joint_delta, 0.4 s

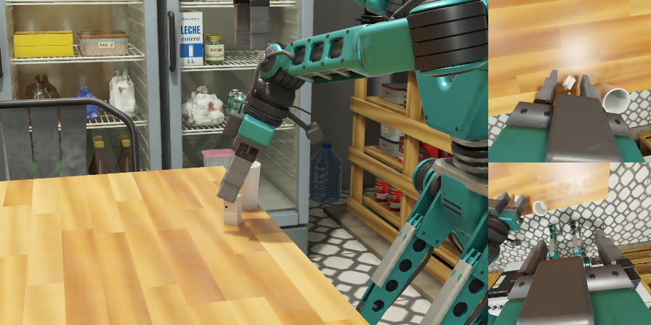R joints 113 32 -91 99 -69 98 -112, 423 -106 1022, 0 0 -100, 0 -100 0, 94. L joints 87 32 -101 103 64 -65 60, 508 76 811, 38 -13 -91, -32 -95 0, 46. Torso joints 113. Camera 760 1101 1129, -25 -93 -25, -97 26 0

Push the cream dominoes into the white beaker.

R500500500501499499500500 L447614491592313704416491 T501
